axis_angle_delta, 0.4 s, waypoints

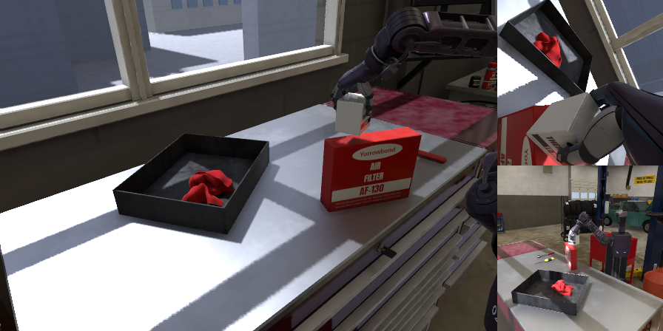R 270 -447 277, -15 -22 -96, 89 -46 -3, 54, tips 13 6 105, 18 72 105, 3 73 105, -11 72 102, -23 72 92. Camera 425 314 534, 11 -88 -47, -99 -10 -4

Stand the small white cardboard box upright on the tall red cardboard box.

position: -3.3 -2.5 -2.2; rotation: -0.10 0.07 -0.99 6.3; gripper: 4.0; thumb: 0.0 2.3 -0.3; index: 0.0 -1.5 -0.1; middle: 0.0 -0.6 -0.1; ring: 0.0 -0.3 0.0; little: 0.0 -0.1 0.0
